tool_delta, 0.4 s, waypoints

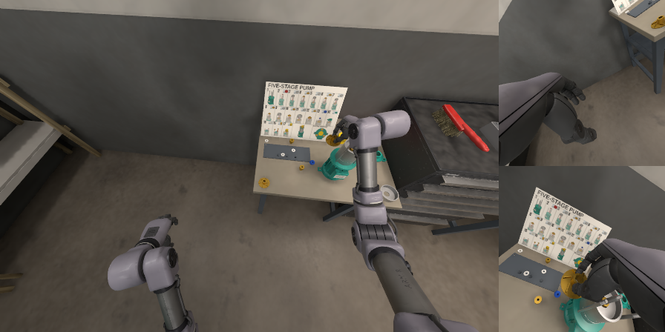R 353 531 432, -17 99 4, 21 -1 98, 7, tips 15 30 124, 22 60 125, 5 45 63, -12 43 56, -28 40 51. L -285 659 82, -5 100 -2, 12 -1 -99, 59, tips 15 -10 125, 24 -84 126, 5 -84 125, -14 -85 122, -36 -84 109. Base. Camera 1574, 0 87 49, 100 0 0

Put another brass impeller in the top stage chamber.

R468506464501501494493t505522493i498481492m500500500r500500500l500500500 L500500500500500500501t500500500i500500500m500500500r500500500l500500500
